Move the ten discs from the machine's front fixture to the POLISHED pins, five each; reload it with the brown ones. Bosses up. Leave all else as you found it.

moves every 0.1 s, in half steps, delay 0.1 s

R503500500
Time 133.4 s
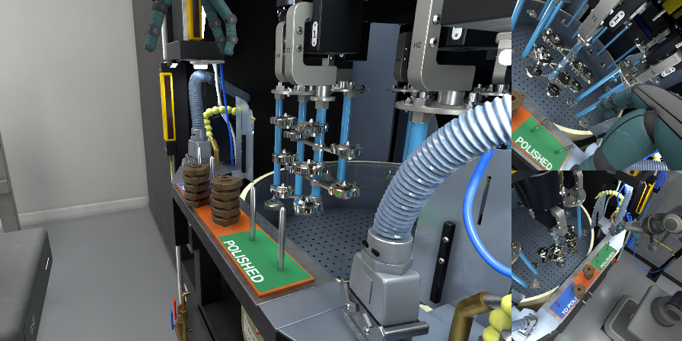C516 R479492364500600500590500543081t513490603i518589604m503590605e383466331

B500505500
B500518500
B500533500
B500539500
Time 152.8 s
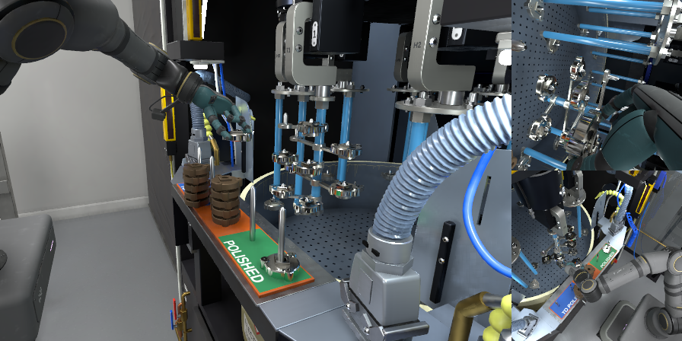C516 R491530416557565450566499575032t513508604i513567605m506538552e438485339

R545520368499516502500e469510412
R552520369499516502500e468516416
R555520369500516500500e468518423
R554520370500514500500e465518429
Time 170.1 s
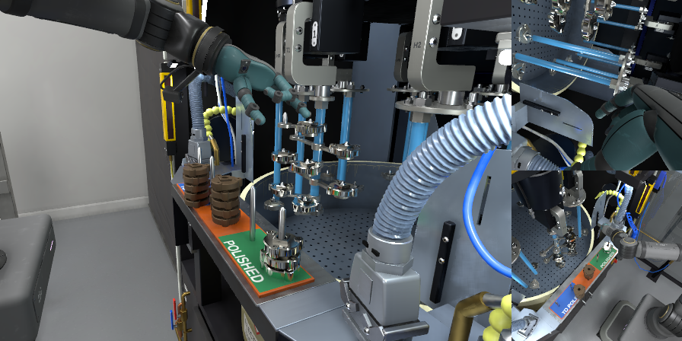C516 R509514361549560437581496559045t513500605i513578605m506537562e418483311

R486532530510486516500e498502499
R478544545516480524500e498500499
R468554560524474531500e498500499
R457560576532470537500e498500499
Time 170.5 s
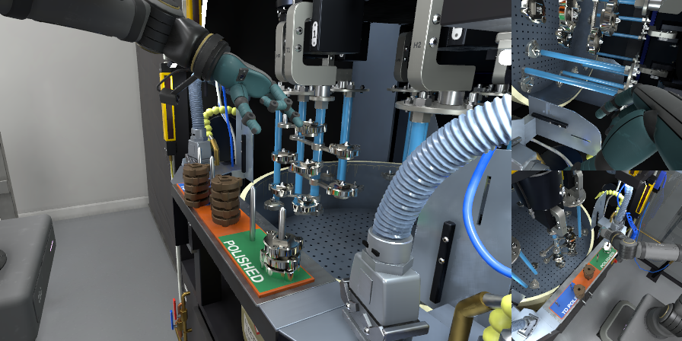C516 R508517364548565441578498562045t513500605i513578605m506537562e418483311

R444562592541466542500e497502497
R433556605549464544500e498502496
R424544616559464544500e497502495
R417526624571468543500e497502495
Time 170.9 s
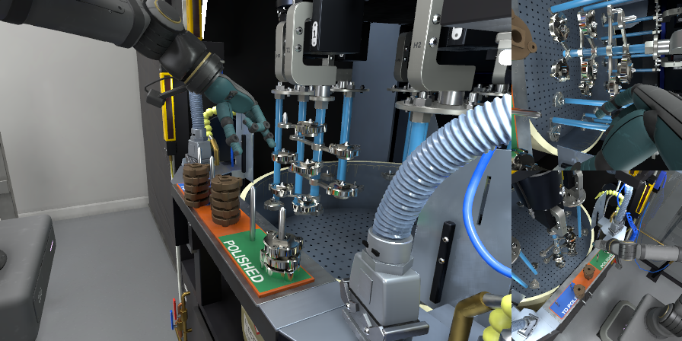C516 R499529379540585466565501576045t513500605i513578605m506537562e418483311

R418504627579472543500e497502495
R424478625586480541500e498504493
R441454615593490539500e498504493
R459434599595504536500e498506493
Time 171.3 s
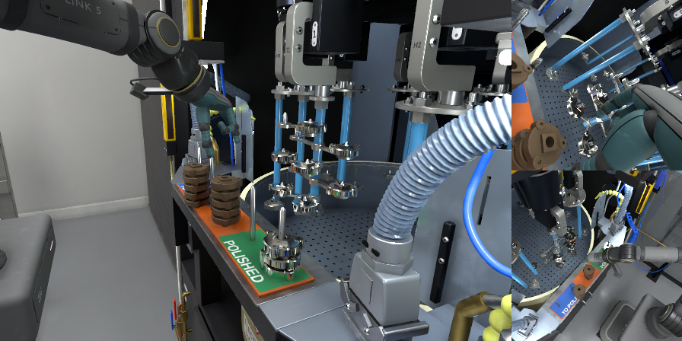C516 R484532401519598509553482583045t513500605i513578605m506537562e417483311

R485420577595520533500e496506492
R514416551592534530500e496506492
R540422523585548529500
R563438493575560532500e498504493
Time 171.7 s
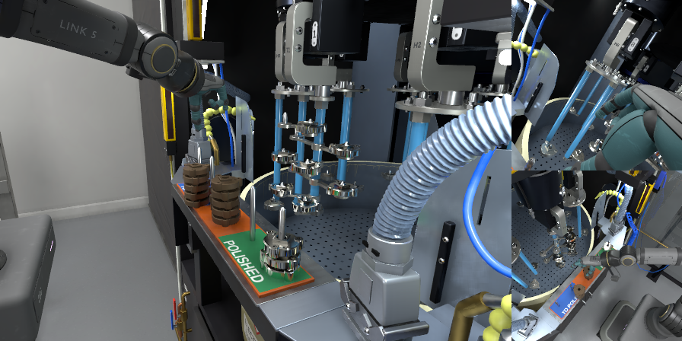C516 R479519417504582557564454562045t513500605i513578605m506537562e417483310

R577462468564568533500e498504493
R582488446551574535500e500504494
R577516429538576539500e498502496
R569538417527576543500e497502497
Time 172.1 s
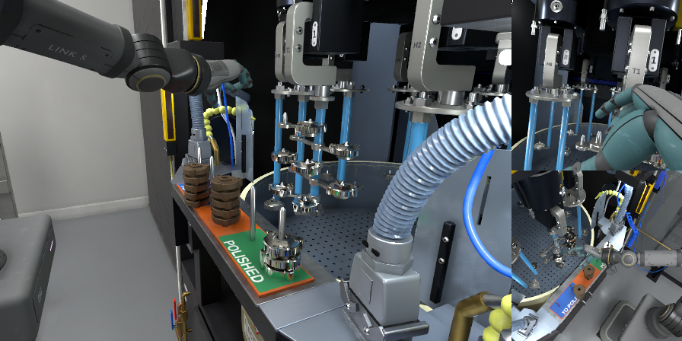C516 R490510415516557581587453516045t513500605i513578605m506537562e416483309

R553558412515572544500e497500497
R538570411508566543500e496500499
R521576416501560543500e497498500
R509576424497552541500e497498500
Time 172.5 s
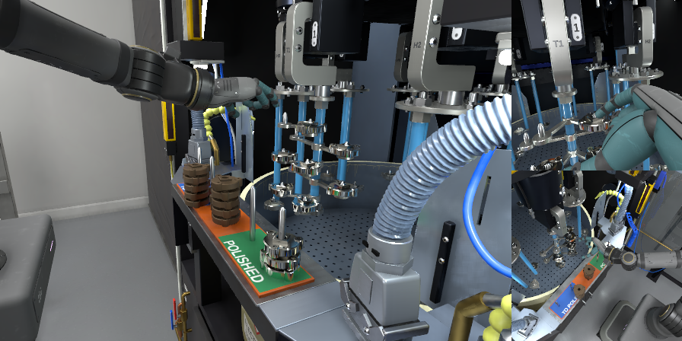C516 R501518401536553577593476474045t513500605i513578605m506537562e416484308

R497568435495542537500e499498502
R491558448494532532500e499498502
R490544463495524525500e499496502
R492530475496516517500
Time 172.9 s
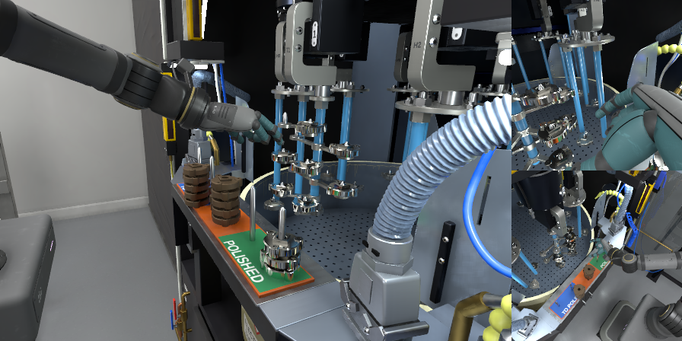C516 R501530390542563566587494450045t513500605i513578605m506537562e415484308

R496516486
hold
hold
hold
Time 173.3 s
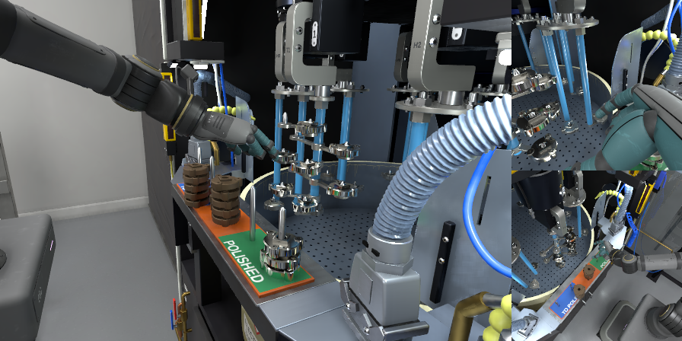C516 R500534386542567562583500444045t513500605i513578605m506537562e415484308

R525480513495500503500t500501500i500498500
R550460524489500507500t500503500i500496500
R579436540483500511500t500509501i500490501m500500498e553480565
R592424549480500515500t500502500i500498500m499500500e569490576
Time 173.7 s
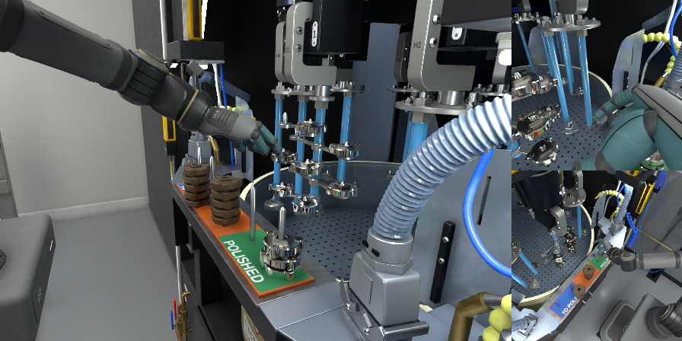C516 R503531388541569560583500444043t513501605i513577605m506537562e417482311

R595432561481500513500t500499500i500503500e581504584
R587452570487500510500m500500501
R573480574491500505500
R560504571
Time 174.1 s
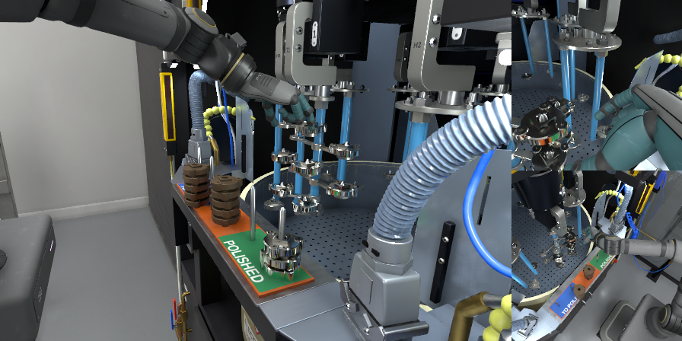C516 R518521397535578553583500444041t513503605i513576606m505537562e429482324

R543522554
R529528537
R516522518
R506512508
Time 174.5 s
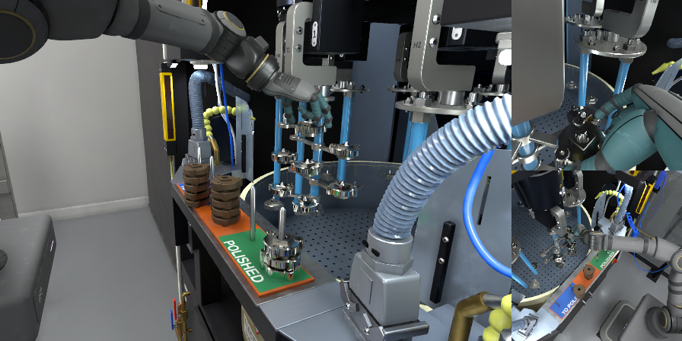C516 R526523406534579551583500444043t513502605i513577606m505537562e438486334

hold
R500502500
hold
hold
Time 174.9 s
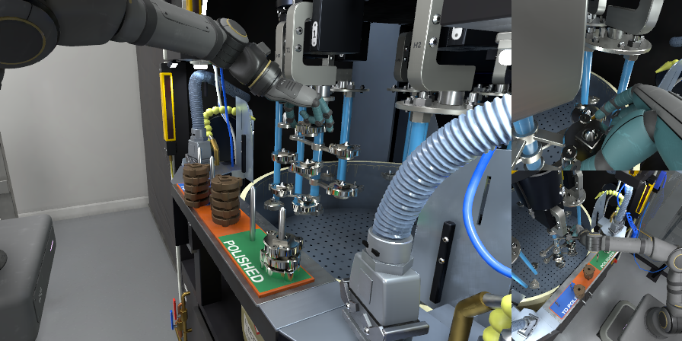C516 R527524408534579551583500444043t513502605i513577606m505537562e439486335

R498500499t500504500i500495500
R497500497t500510500i500490500
Rt500510500i500490500
Rt500501500i500498500
Rt500506500i500495500m500500498
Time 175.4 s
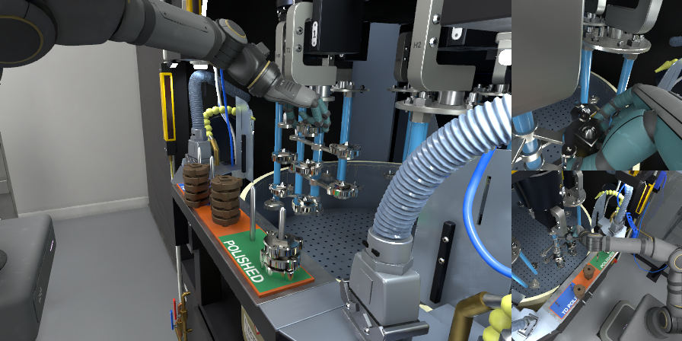C516 R526525407535579551583500444033t513508605i513570606m505537562e438486335

Rt501513499i501487499m500500497
Rt501517498i501483498
R500498500m500500497
R501486498t501520497i502480496m500500497
R500474500
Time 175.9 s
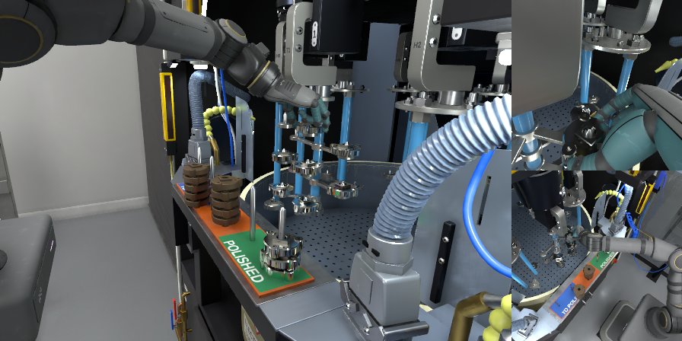C516 R526525407535579551583500444031t513509605i513568606m505537559e438486335

R500462500m500500497
R497458495
R482464472
R465476445m500500498
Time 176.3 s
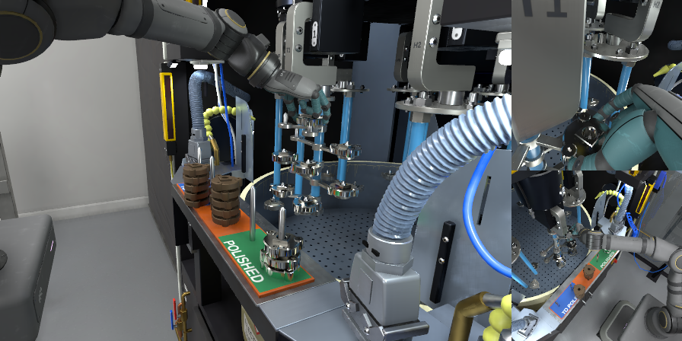C516 R526520407534579551583500444031t513509605i514568605m505537556e438485335

R451496415e439476426
R447514395
R454536386502502501500m500501499
R463554383
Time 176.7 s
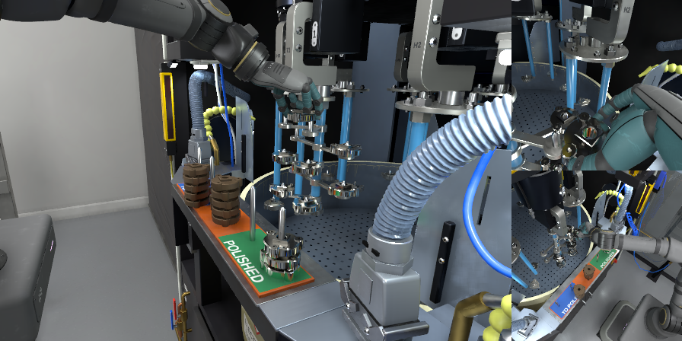C516 R520518396535579551583499444031t512509605i514568605m505537554e429481325

R470566383502504501500
R473570383
R474570384499504502500
R476568389
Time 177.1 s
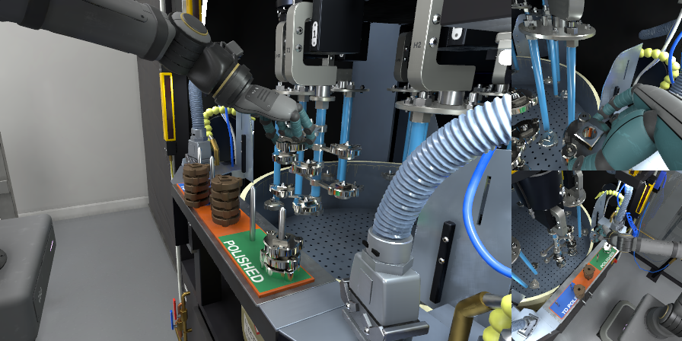C516 R514528377536578551582500443031t512509605i514568605m505538553e419482313

R480558405e455524452
R484544426500502500500t503521497i501481497
R490526455
hold
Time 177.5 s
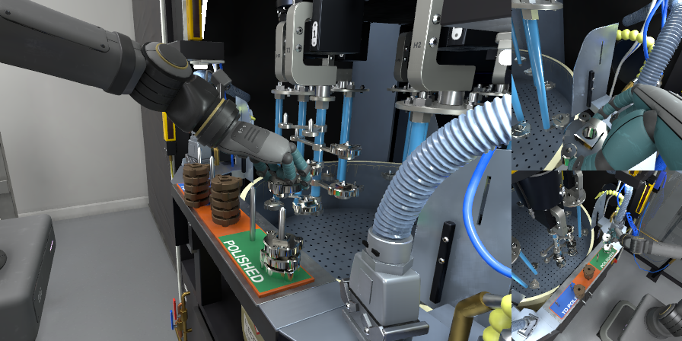C516 R511537362536579550581500442031t512509605i514568605m505538553e411486304

hold
hold
hold
R502510501
R502522501
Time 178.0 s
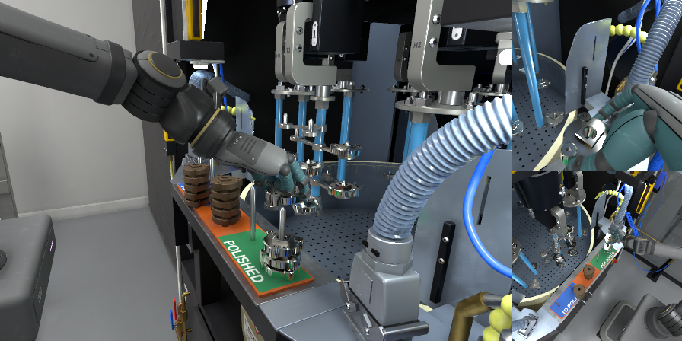C516 R511540358536579550581500441031t513509605i513568605m505538553e409486303

R502532501
R502538501
R502550501
R500560500
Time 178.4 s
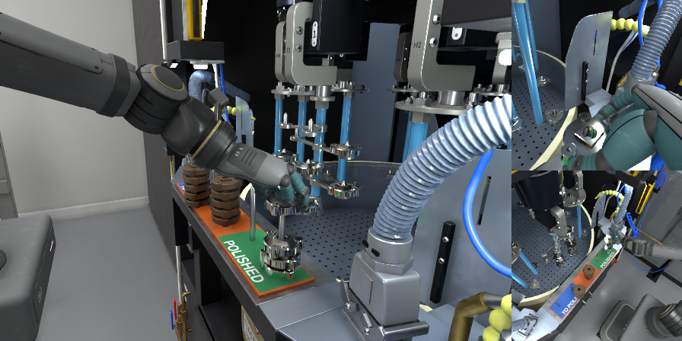C516 R511544358537579550581500441031t513509605i513568605m505538553e411487303

R503558500e523528488
R502548501
R502532501
hold
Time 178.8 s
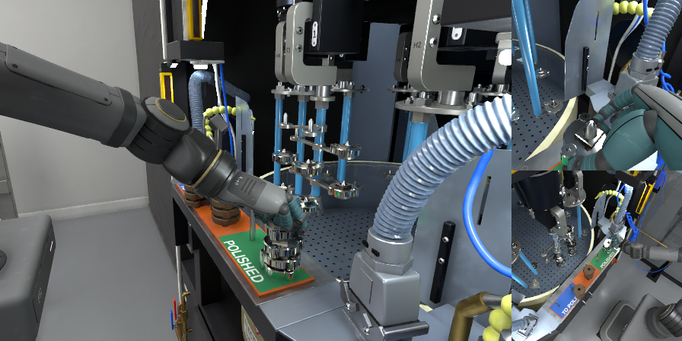C516 R511553358536579550581500441031t513509605i513568605m505538553e414491301

hold
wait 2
Rt501510499i500490499
R502498501t499500500i499500500
R502492501t500499500i500501500
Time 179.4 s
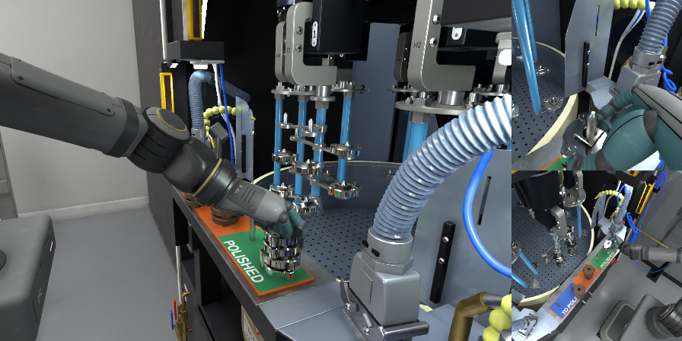C516 R511555358537579550581500441032t513508605i513568605m505538553e415492301

R502486501t500499500i500502500
R502482501t501498500i501502500
R500476500t501498500i501503500
R501462498t500494500i500506500m500499503
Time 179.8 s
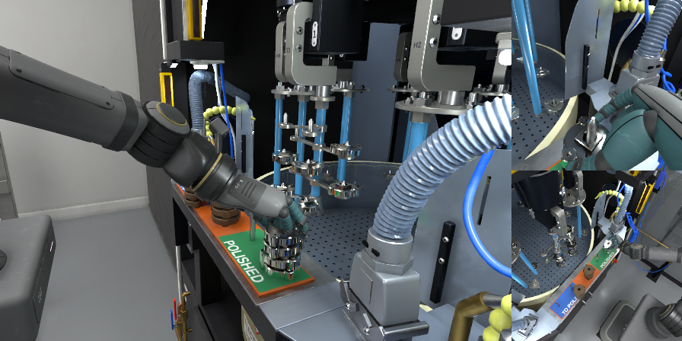C516 R511553358537579550581500441036t513506605i513571605m505538553e415491301

R505444504499498502500t500496500m500499506e483476511
R522426521499490502500m500499506e499478517
R545418540497482503500m500500505e523488522
R568428565496470502500m500500504e559508526
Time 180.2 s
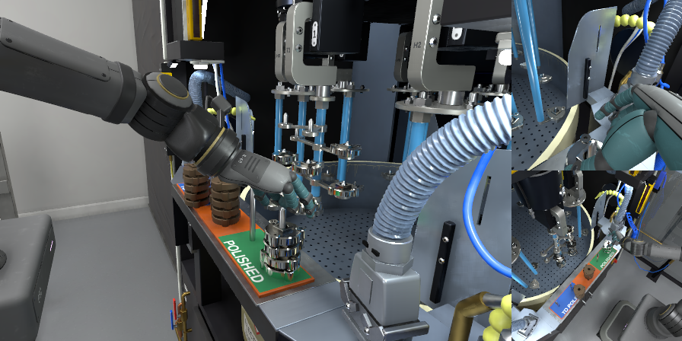C516 R512544359535579550582500443042t513502605i513576606m505536559e413488303

R588442582493462502500e589530530
R598454592493456502500
R602460596493454502500
R604466597493454502500
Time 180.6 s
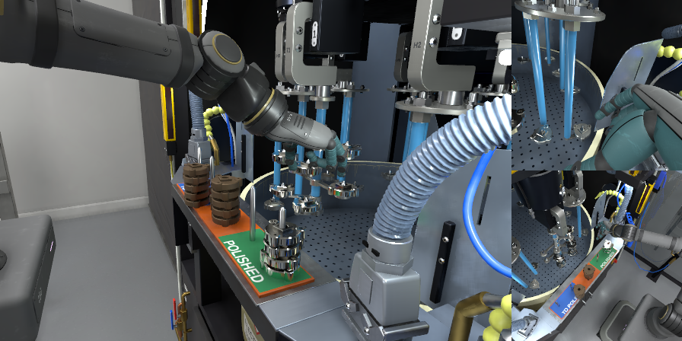C516 R526534372522582553592500462042t513501605i513576606m505536562e425491308

R600470599493458502500
R583484601496466502500
R561496601497476500500
R538508595
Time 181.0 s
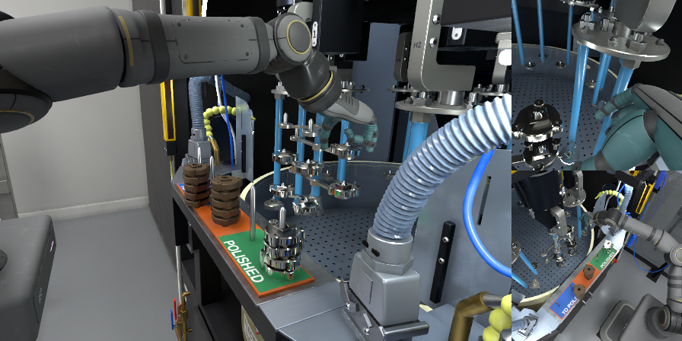C516 R540529389508583554599501484042t513501605i513576606m505537562e443501321

R523516585498494499500
R513526563
R507528542
R503522521
